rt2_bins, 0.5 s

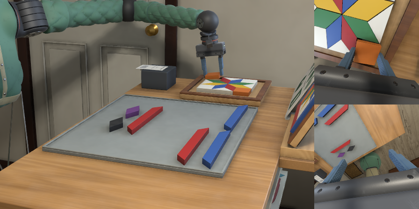R 774 -78 448, 0 0 -100, 0 -100 0, 110. L 628 723 57, 14 5 -99, -93 -32 -15, 56. Camera 1659 -901 508, -60 74 -29, 77 63 0

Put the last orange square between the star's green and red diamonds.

0 128 128 128 128 128 128 0 131 127 119 128 128 128 144
